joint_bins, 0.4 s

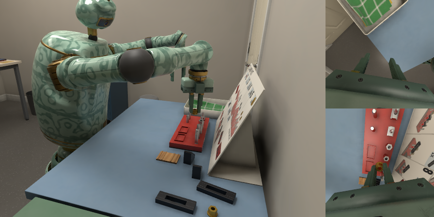R joints 120 36 -98 91 -113 110 -80, 569 -181 124, -1 0 -100, 99 16 -1, 19. L joints 116 50 -86 107 142 -122 36, 514 236 144, 0 0 -100, -90 -44 0, 55. Torso joints 185. Base. Camera 467 -986 430, -2 93 -36, 100 3 2

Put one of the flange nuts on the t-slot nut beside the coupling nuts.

123 89 127 89 130 123 109 1 128 128 128 128 128 128 128 128 128 128 128 128
